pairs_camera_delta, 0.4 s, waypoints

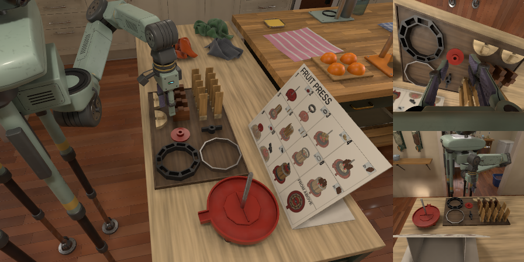R -93 -84 854, 0 70 72, -45 -64 62, 44. Base. Camera 702, 0 -70 -71

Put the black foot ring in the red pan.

position x=+3 y=+109 z=+10 rotation rx=-0.2 ry=-0.8 rz=-0.8 grip=-6 | base forward=+0 left=+0 turn_left=+0.0
